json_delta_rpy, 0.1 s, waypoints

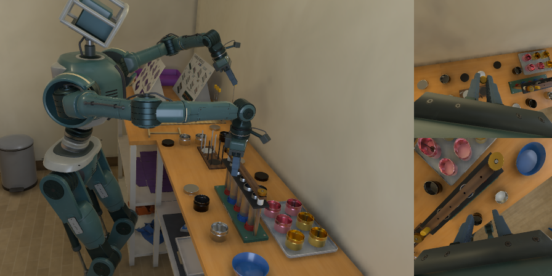R 608 -226 226, 1 0 -100, -11 -99 0, 42. L 564 263 384, 57 1 -82, 0 -100 -2, 14. Base. Camera 572 -1333 830, -6 91 -41, 99 10 9

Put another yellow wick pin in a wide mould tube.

{"right": {"position": {"x": -0.3, "y": 0.1, "z": 0.2}}, "left": {"position": {"x": 4.9, "y": -29.5, "z": 0.7}, "rotation": {"roll": -0.1, "pitch": 0.0, "yaw": -2.0}, "grip": 0.00}, "base": {"forward": 0.0, "left": 0.1, "turn_left": 0.0}}
